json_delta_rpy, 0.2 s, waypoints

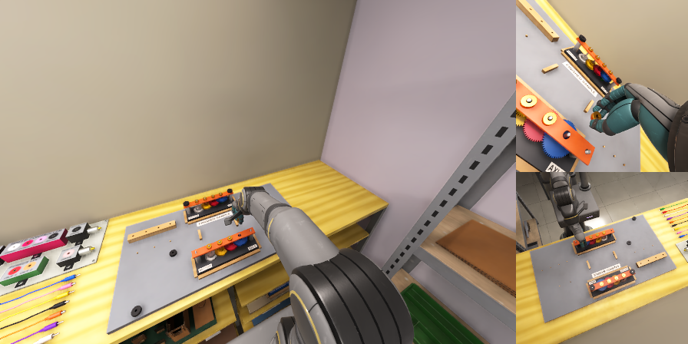R 448 0 122, 1 0 -100, 100 2 1, 11, tips 12 27 105, 21 50 106, 6 50 105. Base. Camera 20 121 625, 76 -35 -55, -42 -91 0

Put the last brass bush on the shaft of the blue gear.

{"arm": {"position": {"x": -32.7, "y": 12.8, "z": -2.1}, "rotation": {"roll": 0.2, "pitch": 0.5, "yaw": 0.1}, "grip": 0.00, "thumb": {"thumb_x": 1.1, "thumb_y": 7.8, "thumb_z": -1.9}, "index": {"index_x": -1.2, "index_y": -4.4, "index_z": -1.5}, "middle": {"middle_x": -0.2, "middle_y": -2.2, "middle_z": -1.1}}}
